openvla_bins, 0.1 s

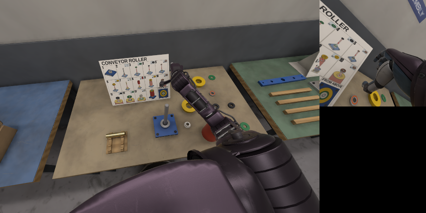R 72 -188 651, 0 4 100, -2 -100 4, 43, tips 13 1 100, 13 78 101, 5 37 62, -8 34 55, -18 33 50. Base. Camera 694, 0 -52 -85

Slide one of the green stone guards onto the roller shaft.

128 128 128 128 128 128 138 128 128 128 128 128 128 128 128 128 128 128 128 128 128 128 129 106 128
